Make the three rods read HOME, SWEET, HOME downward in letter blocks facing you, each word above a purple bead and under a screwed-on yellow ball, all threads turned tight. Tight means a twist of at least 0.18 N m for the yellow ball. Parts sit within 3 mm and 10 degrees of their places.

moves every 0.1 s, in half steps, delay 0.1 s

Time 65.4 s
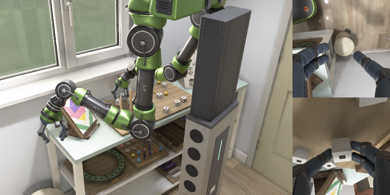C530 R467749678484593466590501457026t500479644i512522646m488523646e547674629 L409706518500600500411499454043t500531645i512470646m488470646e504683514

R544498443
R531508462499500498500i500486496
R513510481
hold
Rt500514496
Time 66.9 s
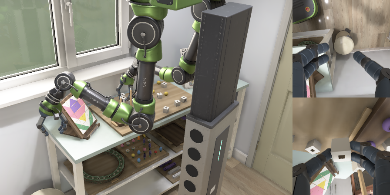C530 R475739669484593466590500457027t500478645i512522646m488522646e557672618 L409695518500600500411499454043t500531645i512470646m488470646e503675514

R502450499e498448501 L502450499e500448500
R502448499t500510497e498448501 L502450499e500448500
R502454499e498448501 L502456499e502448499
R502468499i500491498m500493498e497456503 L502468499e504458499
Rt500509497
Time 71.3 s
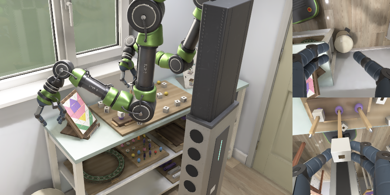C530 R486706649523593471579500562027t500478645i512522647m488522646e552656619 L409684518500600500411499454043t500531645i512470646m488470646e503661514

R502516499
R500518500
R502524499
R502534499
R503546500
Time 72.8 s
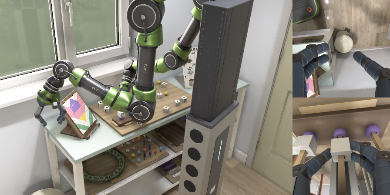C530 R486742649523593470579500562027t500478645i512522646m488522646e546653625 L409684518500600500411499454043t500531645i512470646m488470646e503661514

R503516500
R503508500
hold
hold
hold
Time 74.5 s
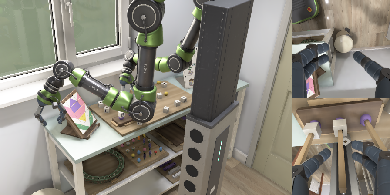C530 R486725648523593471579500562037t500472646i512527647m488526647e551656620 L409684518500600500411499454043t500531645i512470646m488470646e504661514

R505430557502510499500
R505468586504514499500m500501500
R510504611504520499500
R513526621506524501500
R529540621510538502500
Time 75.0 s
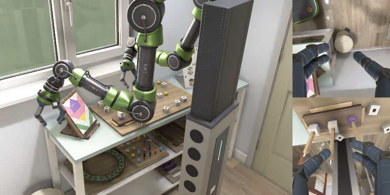C530 R487711661521594471583499555038t500472646i512527647m488527647e550654625 L409684518500600500411500454043t500531645i512470646m488470646e503661514

R546548614513552503500
R571554600515570503500
R588556586517582505500
R600558576514592504500
R602558572511596507500
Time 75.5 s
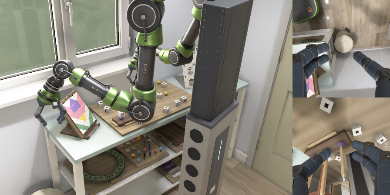C530 R496722686508596473598497518038t500472646i512527647m488527647e555653631 L409684518500600500411499454043t500531645i512470646m488470646e504661514

R602558572506596508500
R602560572502596509500
R602560572496596508500
R601560570492596509500
R595562567490590510500
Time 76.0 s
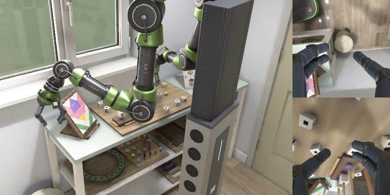C530 R517735702484596478586502449038t500472646i512527647m488527647e566657626 L409684518500600500411499454043t500531645i512470646m488470646e503661514

R585562560488580510500
R564554544489560509500
R541542526494538505500
R520526512498520501500
hold
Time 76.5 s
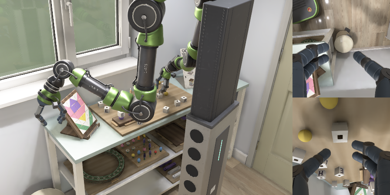C530 R533747714467593482548501412038t500472646i512527647m488527647e570655632 L409684518500600500411499454043t500531645i512470646m488470646e503661514

hold
R500498497500500500500
hold
hold
hold
hold
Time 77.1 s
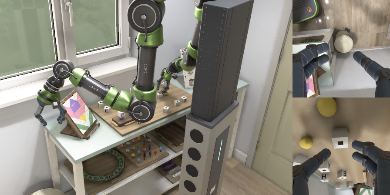C530 R534749715466593483545500411038t500472646i512527647m488527647e570655633 L409684518500600500411499454043t500531645i512470646m488470646e503661514

hold
R499498498
hold
hold
R500498497
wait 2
R502506499t500497500i500503500m500503500
R502514499
R502524499
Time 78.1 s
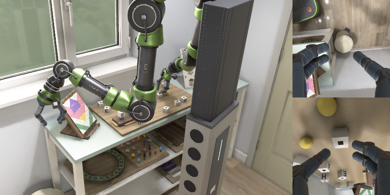C530 R534749715466593483545500411040t500471646i512528647m488528647e570655633 L409684518500600500411499454043t500531645i512470646m488470646e503661514

R500528497
R500528497
R502524499
R503518497
R502512499
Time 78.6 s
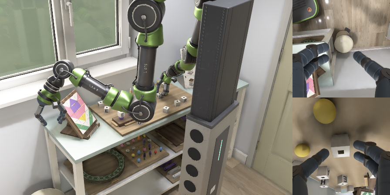C530 R534755715466593483545500411044t500469646i512530647m488530647e570653638 L409684519500600500411499454043t500531645i512470646m488470646e503661514

hold
R500502497
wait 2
R502498499500502500500t500505500i500495500m500494500
R502500499
R502502499t500506500i500495500
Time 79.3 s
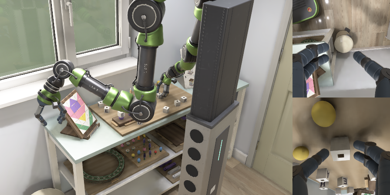C530 R534757714466593483545500410042t500470646i512529647m488529647e569652640 L409684518500600500411499454043t500531645i512470646m488470646e503661514

R500502497t500506500i500495500m500494500
Rt500505499i500496499m500496499
R500496497t500513496i500489497m500489497
R500494497t500516494i500487496m500486496
R500488497t500514495i500489497m500488496
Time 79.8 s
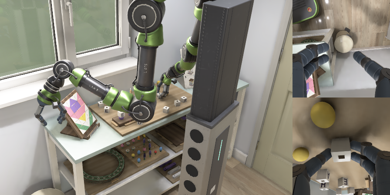C530 R534757714466593484544500410028t500477645i512523646m488522647e569651641 L409684518500600500411499454043t500531645i512470646m488470646e503661514

R499478496502498499500
R494464489502492499500t500512496m500489497
R480440475506480498500t500511496i500490497m500490497
R465418457509466495500t500511497i500491498
R448408436512450493500
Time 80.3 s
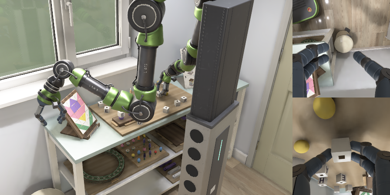C530 R533752713468593483548501412026t500478645i512522646m488522647e570654634 L409684519500600500411499454043t500531645i512470646m488470646e503661514

R437406422511440491500
R431410415511432491500
R428412411508430491500t500510497i500492498m500491498
R428414411507428492500t500509497
R427414413502428493500m500492498
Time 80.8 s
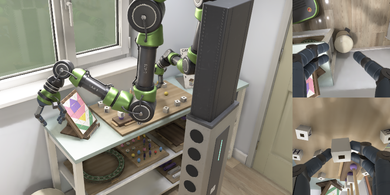C530 R520732697482596481580503440027t500478645i512522647m488522647e569659617 L409684518500600500411499454043t500531645i512470646m488470646e503661514

R427414413501428494500t500508498i500493498
R427414413498428494500
R427414413495428494500t500507498m500493498
R427414413493428495500i500494498
R427414413491428495500
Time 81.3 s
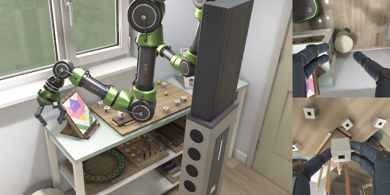C530 R505714679499597477599498489027t500478645i512522647m488522647e566660614 L409684518500600500411499454043t500531645i512470646m488470646e503661514

R427418410489428496500t500507498
R423428408486430496500
R419448403485436497500
R417482400485446497500
R417514398486456499500
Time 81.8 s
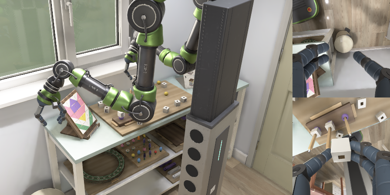C530 R489698659516595474592495540027t500478645i512522646m488522647e556657619 L409684518500600500411499454043t500531645i512470646m488470646e503661514

R423542405489466499500
R433556415490474500500
R451556439493484501500
R470546460496490501500
R486528480
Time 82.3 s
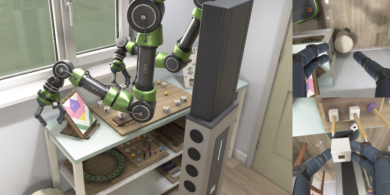C530 R474706640525593472578498562027t500478645i512522646m488522647e546655619 L409684518500600500411499454043t500531645i512470646m488470646e504661514

hold
hold
hold
hold
hold
hold
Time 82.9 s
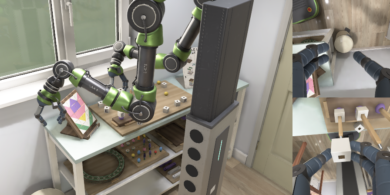C530 R472709637525593472577499564027t500478645i512522646m488522647e545654618 L409684518500600500411500454043t500531645i512470646m488470646e504661514

R503498500
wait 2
R503504500
R504510499500502503500
R504516499
R504518499
R503520500
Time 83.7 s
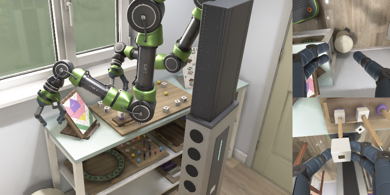C530 R472711638524593471578500563027t500478645i512522646m488522647e545655618 L409684518500600500411500454043t500531645i512470646m488470646e504661514

R503520500
R503520500
R503518500
R502516499
R502518499
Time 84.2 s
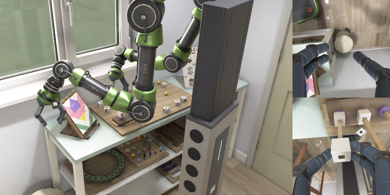C530 R472716638524593471578500563027t500478645i512522646m488522647e545654618 L409684518500600500411500454043t500531645i512470646m488470646e503661514

R502524499
R503534500
R503548500
R503560500
R503568500
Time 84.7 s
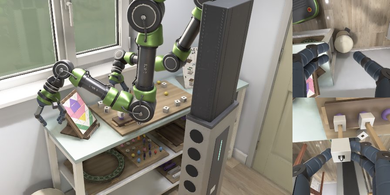C530 R472723638524593471578500563027t500478645i512522646m488522647e544654619 L409684518500600500411499454043t500531645i512470646m488470646e504661514

R502568499
R502558499
R502542499
R503526500
R503518500
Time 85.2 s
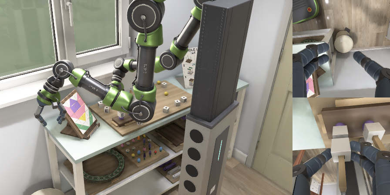C530 R472736638524593471578500563027t500478645i512522646m488522647e540652621 L409684518500600500411499454043t500531645i512470646m488470646e504661514

R503512500
R502506499
R502502499
hold
hold
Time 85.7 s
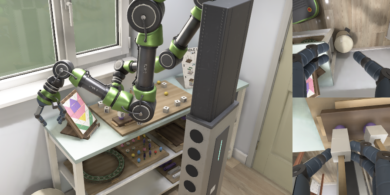C530 R472738638524593471578500563027t500478645i512522646m488522647e539651622 L409684518500600500411499454043t500531645i512470646m488470646e504661514

R502498499500502500500t500506498i500495499m500494498
Rt500502500i500498500m500498500
R502498499500504500500t500499500i500501500m500501500
R503494500t500498500i500502500m500502500
R503482500500500500500t500497500i500504500m500504500
R503464500t500497500
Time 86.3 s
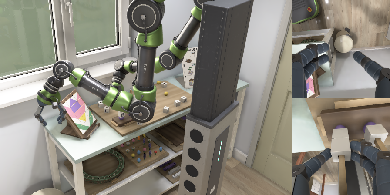C530 R472738638523593471579500562031t500476645i512524647m488523647e540652622 L409684518500600500411500454043t500531645i512470646m488470646e504661514

R502432499m500504500
R503404497500498500500t500498500m500502500
R502380499
R504372499
R510372502500502500500
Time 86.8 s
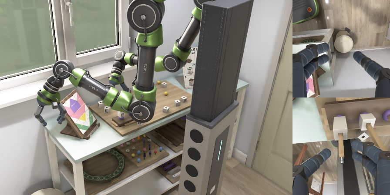C530 R472720638523593472578500563037t500473646i512526647m488527647e544654619 L409684518500600500411500454043t500531645i512470646m488470646e504661514

R519384508500508500500
R538412515500516500500
R559446525503526500500
R581480533504536502500
R593502538506542501500
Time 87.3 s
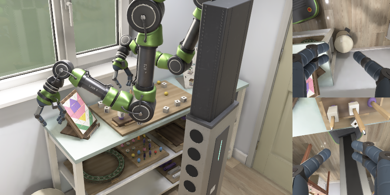C530 R478701641519594471584500554037t500472646i512526647m488527647e551657616 L408684518500600500411500454043t500531645i512470646m488470646e503661514

R598516541504544502500
R599520543504546502500
R599524543504546502500
R598528541503546500500
R597542540503546500500
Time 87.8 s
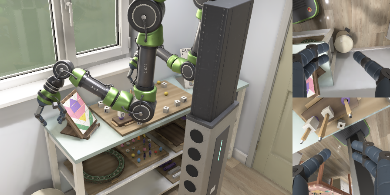C530 R499704650507595469597500523037t500472646i512526647m488527647e567660607 L409684518500600500411499454043t500531645i512470646m488470646e503661514

R597558540500544500500
R596576538500544500500
R593588538498542501500
R591594537498542501500
R590596538497540500500
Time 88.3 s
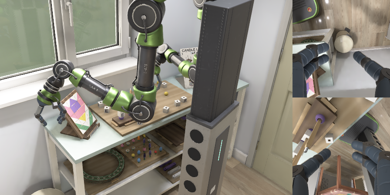C530 R519718659495594467599501490037t500472646i512526647m488527647e575661598 L409684518500600500411499454043t500531645i512470646m488470646e503661514

R589596536497540500500
R586596536497540500500
R582596534496538501500
R571592530494532499500
R553576521496524498500
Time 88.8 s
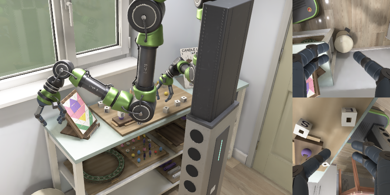C530 R537739667485593467592501461037t500472646i512526647m488527647e575661596 L409684518500600500411500454043t500531645i512470646m488470646e503661514

R534556513499514498500
R518530506502508499500
hold
hold
hold
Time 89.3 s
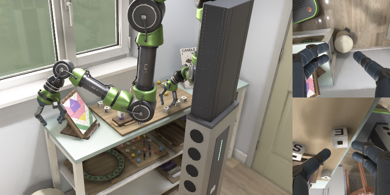C530 R543749669482593467588500452037t500472646i512526647m488527647e574661601 L409684518500600500411499454043t500531645i512470646m488470646e503661514

hold
hold
R500508500t500497500i500504500m500503500
R500518500
R500526500t500497500i500503500
R501528502
